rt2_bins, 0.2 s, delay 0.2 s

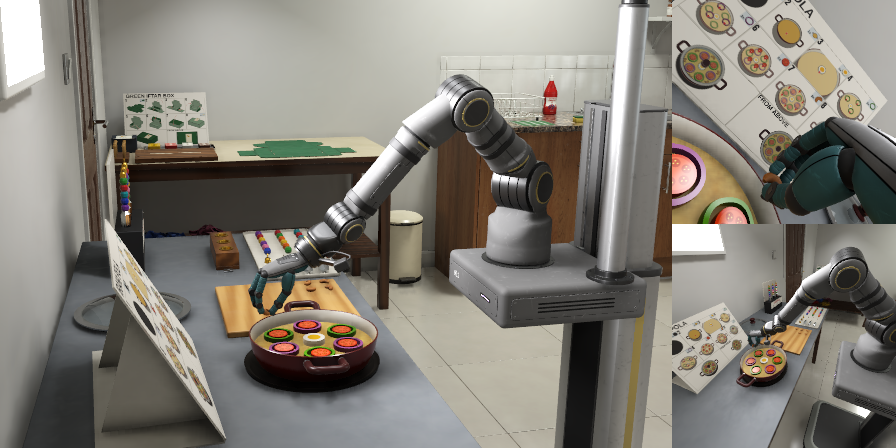R 601 90 906, 27 2 -96, 96 5 27, 8, tips 13 29 105, 17 51 105, 3 50 105. Base. Camera 782 1509 1424, -21 -95 -24, -98 21 0

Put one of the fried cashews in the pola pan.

0 128 128 118 128 127 128 255 128 128 128 128 128 128 128 128 128 128 128 128
